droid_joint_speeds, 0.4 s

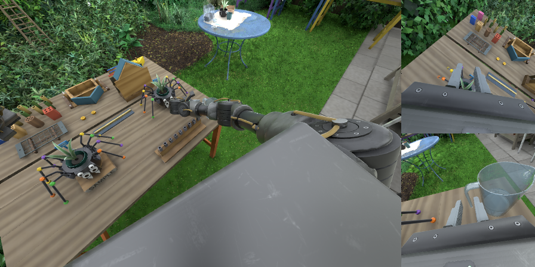R joints 51 15 -73 50 4 -99 112, 665 -363 85, 22 -86 -47, -97 -25 0, 27. L joints 127 25 -141 109 -71 -19 30, 618 385 368, 53 49 -69, 68 -73 0, 28. Torso joints 834. Base. Camera 110 -35 717, 46 -28 -84, -51 -86 0

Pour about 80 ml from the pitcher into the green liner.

[-0.01, 0.00, 0.02, -0.24, 0.01, 0.23, -0.02, 0.75, 0.00, 0.00, 0.00, 0.00, 0.00, 0.00, 0.00, 0.75, 0.000, 0.000, 0.000, 0.000]
